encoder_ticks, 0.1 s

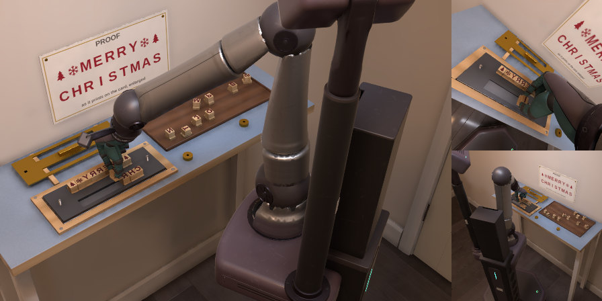R joints 23 5 41 122 -39 38 70, 442 65 59, -11 5 -99, 90 -41 -12, 5, tips 16 32 124, 17 60 125, 7 45 63, -10 43 56, -22 42 51. Torso joints 566. Base. Camera -205 874 1013, 31 -68 -66, -90 -43 2
2310,2104,2518,3431,1603,2484,2843,5,16,32,124,17,60,125,7,45,63,-10,43,56,-22,42,51,566,0,0,2048

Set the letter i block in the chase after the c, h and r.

2298,2108,2515,3441,1566,2483,2893,0,18,47,119,19,45,120,7,45,63,-10,43,56,-22,42,51,566,0,0,2048
